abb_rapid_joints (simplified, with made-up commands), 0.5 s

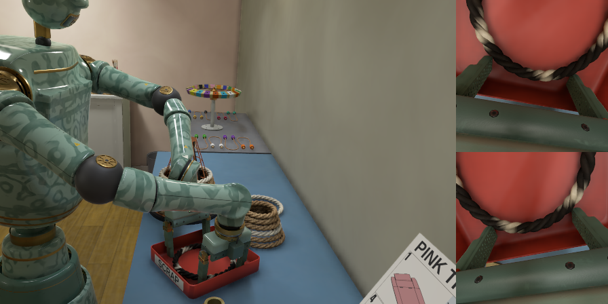R joints 74 26 -81 55 -127 92 51, 582 -213 20, -8 11 -99, 77 64 1, 105. L joints 90 -10 -119 64 106 -63 45, 486 -100 18, 10 -12 -99, -76 -65 0, 104. Torso joints 302. Base. Camera 599 -1037 598, -2 95 -31, 100 4 6
T_ROB_R: MoveAbsJ [74.3,25.6,-80.8,55.1,-126.7,92.2,50.6], v10, fine, tool0;
T_ROB_R: g_MoveTo 104.6;
T_ROB_L: MoveAbsJ [89.8,-9.8,-119.1,64.0,106.5,-62.5,44.8], v10, fine, tool0;
T_ROB_L: g_MoveTo 104.0;
Set_torso [301.7];
Set_base [0.0,0.0,0.0];

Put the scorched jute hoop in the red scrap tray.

T_ROB_R: MoveAbsJ [74.7,24.2,-80.6,51.4,-125.1,93.0,48.0], v30, fine, tool0;
T_ROB_R: g_MoveTo 110.0;
T_ROB_L: MoveAbsJ [90.8,-8.4,-119.6,67.8,104.3,-60.9,46.9], v40, fine, tool0;
T_ROB_L: g_MoveTo 110.0;
